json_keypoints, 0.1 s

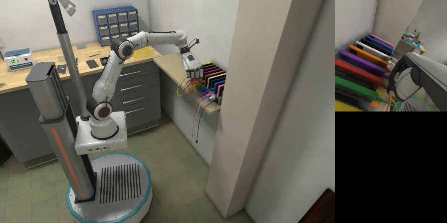R 684 175 986, 18 1 -98, 21 -98 3, 0, tips 22 57 155, 27 75 158, 9 64 89, -15 61 80, -31 59 72. Base. Camera 271 -1059 1728, 13 78 -61, 98 -18 -1
{"arm": {"points": [662.6, 173.5, 1104.4, 682.2, 184.7, 986.2, 686.5, 165.2, 986.7], "thumb": [22.2, 57.4, 155.2], "index": [26.5, 74.6, 158.0], "middle": [9.3, 63.6, 89.1], "ring": [-14.7, 60.9, 79.6], "little": [-31.2, 59.3, 72.2]}, "base": [0.0, 0.0, 0.000]}

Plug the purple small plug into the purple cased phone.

{"arm": {"points": [661.9, 173.4, 1104.4, 681.8, 184.8, 986.1, 686.1, 164.8, 986.7], "thumb": [25.2, 61.9, 151.2], "index": [28.0, 69.6, 153.0], "middle": [9.3, 62.1, 92.1], "ring": [-14.7, 59.9, 83.1], "little": [-30.1, 58.6, 73.1]}, "base": [0.1, 0.1, 0.000]}
